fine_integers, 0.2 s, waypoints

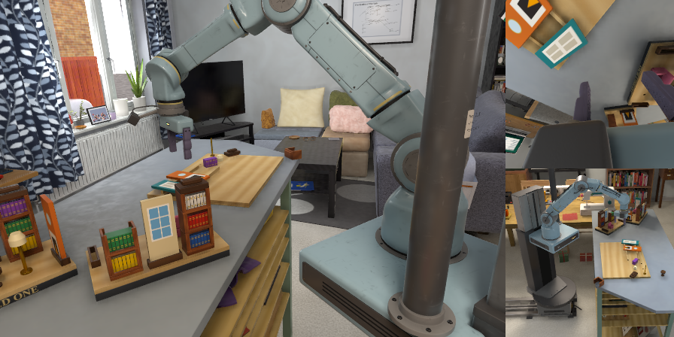R 566 310 169, 4 2 -100, -99 -10 -5, 69. Camera -281 599 393, 80 -50 -32, -54 -84 -4
56630,30977,16901,-22987,20787,-324,6853

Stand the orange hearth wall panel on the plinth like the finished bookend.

59631,29820,15930,-21141,22578,-312,6854
